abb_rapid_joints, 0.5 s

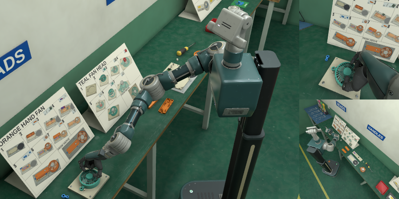R joints 66 -6 -90 58 23 -66 122, 657 205 48, 25 40 -88, 85 -53 -1, 27, tips 17 18 107, 16 77 108, 7 43 73, -10 40 64, -22 39 58. Torso joints 717. Base. Camera 419 1184 1337, -2 -75 -66, -100 3 0
MoveAbsJ [65.7,-6.2,-89.8,57.9,22.7,-65.9,122.0], vmax, fine, tool0;
g_MoveTo 26.5;
Set_thumb [16.7,18.4,106.9];
Set_index [16.4,76.8,107.8];
Set_middle [6.7,43.1,73.3];
Set_ring [-9.8,40.4,64.3];
Set_little [-21.6,39.2,58.0];
Set_torso [717.5];
Set_base [0.0,0.0,0.0];

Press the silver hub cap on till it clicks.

MoveAbsJ [65.7,10.5,-89.6,86.0,19.4,-81.4,134.7], vmax, fine, tool0;
g_MoveTo 28.8;
Set_thumb [16.2,17.1,106.9];
Set_index [16.3,77.8,107.8];
Set_middle [6.7,43.1,73.7];
Set_ring [-9.8,40.3,66.0];
Set_little [-21.5,39.4,59.6];
Set_base [0.1,0.1,0.0];
